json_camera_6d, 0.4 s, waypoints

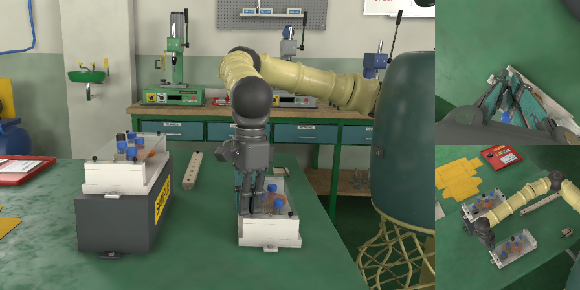R 66 129 824, -1 97 24, -34 -23 91, 8. Base. Camera 1271, 2 -97 -25
{"arm": {"position": [0.066, 0.129, 0.824], "rotation": [-0.942, 0.075, -0.328, -0.336, -0.230, 0.913], "gripper": 0.008}, "base": [0.000, 0.000, 0.000]}

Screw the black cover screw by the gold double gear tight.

{"arm": {"position": [0.066, 0.126, 0.832], "rotation": [-0.881, -0.126, 0.456, 0.473, -0.216, 0.854], "gripper": 0.000}, "base": [0.001, 0.000, 0.000]}
